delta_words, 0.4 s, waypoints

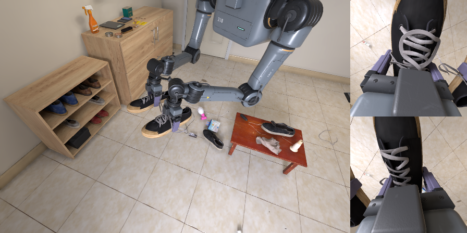R -109 627 728, -12 99 -7, -51 0 86, 70. L -7 627 556, -12 99 -7, -51 0 86, 87. Base. Camera 1405, 2 72 69, 100 -3 0

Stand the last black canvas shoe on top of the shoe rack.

R up 1 near 1 tipaway 0 close 9 L up 1 tipaway 0 close 40 B521494485
